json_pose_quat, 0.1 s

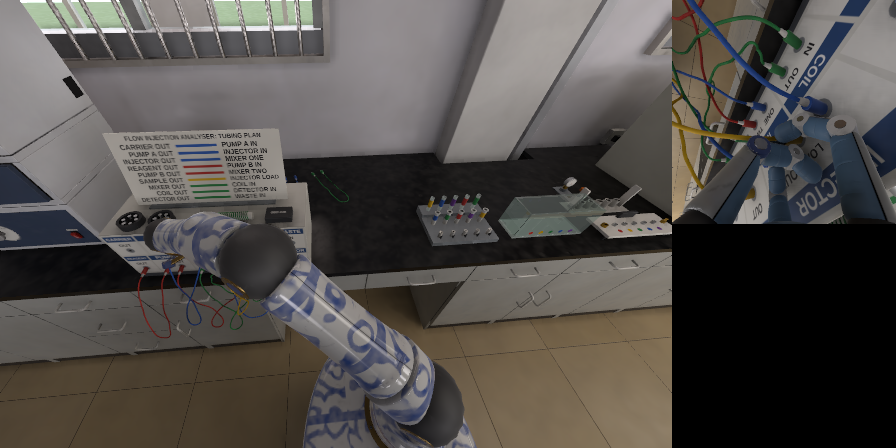R 488 471 144, 47 -2 -88, 88 -2 47, 16, tips 0 28 101, 8 -6 124, -8 -6 124. Base. Head -5 47. Camera 16 144 747, 68 -6 -73, -9 -100 0
{"arm": {"position": [0.488, 0.471, 0.144], "rotation": [0.176, 0.696, 0.676, 0.167], "gripper": 0.016, "thumb": [0.000, 0.028, 0.101], "index": [0.008, -0.006, 0.124], "middle": [-0.008, -0.006, 0.124]}, "base": [0.000, 0.000, 0.000], "head": [-0.086, 0.821]}

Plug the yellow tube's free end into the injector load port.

{"arm": {"position": [0.496, 0.469, 0.143], "rotation": [0.176, 0.698, 0.674, 0.167], "gripper": 0.012, "index": [-0.008, -0.001, 0.116], "middle": [0.007, 0.000, 0.116]}}
